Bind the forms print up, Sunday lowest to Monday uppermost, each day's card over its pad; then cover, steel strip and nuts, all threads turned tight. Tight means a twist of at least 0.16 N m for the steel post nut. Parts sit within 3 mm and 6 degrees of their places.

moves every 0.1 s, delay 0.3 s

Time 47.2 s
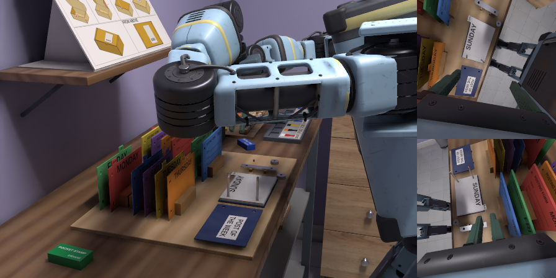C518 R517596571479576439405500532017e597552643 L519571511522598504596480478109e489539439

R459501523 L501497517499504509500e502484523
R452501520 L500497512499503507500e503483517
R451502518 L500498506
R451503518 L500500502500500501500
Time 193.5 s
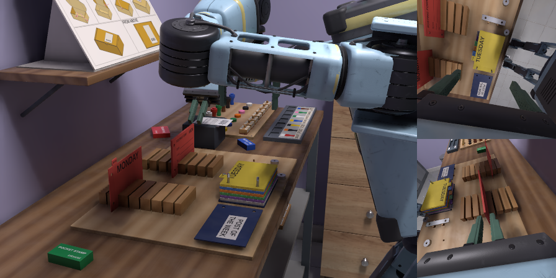C518 R488601590476564427405500532016e578559635 L520568522500600500595500470110e490527453

R498508492
R499503497
R500501499
hold
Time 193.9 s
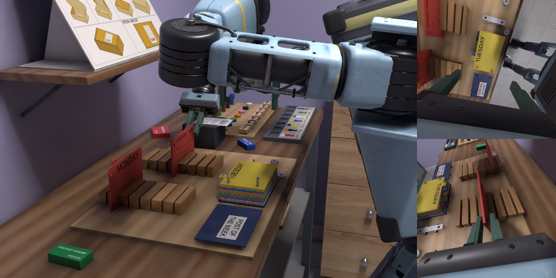C518 R486606585476565428405500532016e576562633 L520568522500600500595500470110e490527453

R500500500500500500484
hold
hold
hold
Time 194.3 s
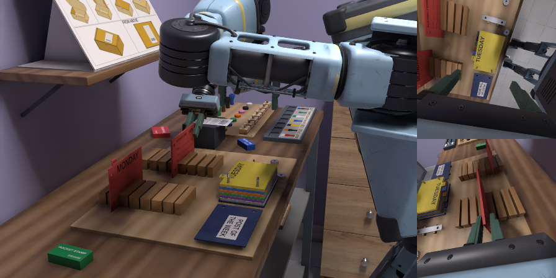C518 R486606585476565428405500532008e575562632 L520568522500600500595500470110e490527453

R500492501
R501478504
R502469506
R502469507
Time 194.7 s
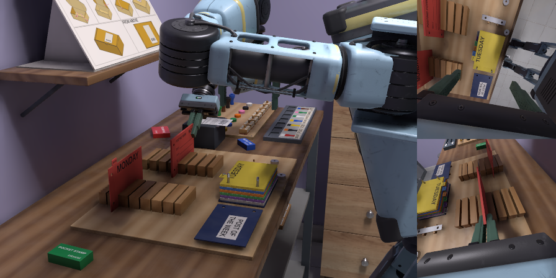C518 R486605585476565428405500532004e575562633 L520568522500600500595500470110e490527453

R502477505e502487505
R501489502
hold
hold
